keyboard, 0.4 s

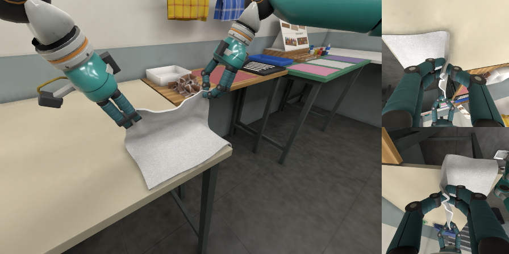R 47 172 428, -45 89 -3, 54 25 -80, 0, tips 0 -4 142, 12 8 145, -12 7 144. L -135 174 299, 20 89 41, -55 -25 80, 0, tips 0 5 142, 12 -8 145, -12 -6 144. Base. Head -34 34. Camera 1061, 0 57 82, 100 0 0

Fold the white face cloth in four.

R> d16 f17 s23 i8 j5 L> d15 f19 s26 i8 j6
